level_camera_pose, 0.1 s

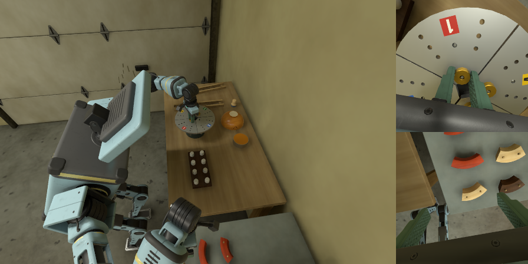R -36 744 184, 1 100 0, 15 0 -99, 110. L -44 829 852, -1 100 0, -46 0 89, 24. Base. Camera 1769, 0 74 67, 100 0 0
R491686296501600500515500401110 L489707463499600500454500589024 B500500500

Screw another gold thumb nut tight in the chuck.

L489707463500600499504501600000
